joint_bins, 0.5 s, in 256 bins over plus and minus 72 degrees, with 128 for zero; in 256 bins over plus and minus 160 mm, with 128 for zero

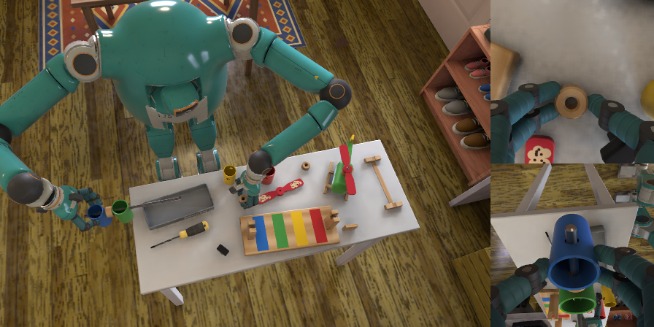R joints 50 70 -15 106 99 -98 -136, 439 -282 216, 2 38 -93, -100 3 -1, 36, tips 0 -27 145, 12 26 146, -12 26 146. L joints 80 65 -87 115 -104 57 -94, 413 167 20, 7 -19 -98, -96 -27 -2, 24, tips 0 22 145, 12 -19 147, -12 -19 147. Torso joints 466. Base. Camera 853 -1 1238, -42 15 -90, 23 97 6

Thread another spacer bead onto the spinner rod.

128 128 128 128 128 128 128 43 128 128 128 128 128 128 128 128 128 129 129 129 129 130 129 128 14 128 118 124 128 134 125 128 134 126 128 128 128 128
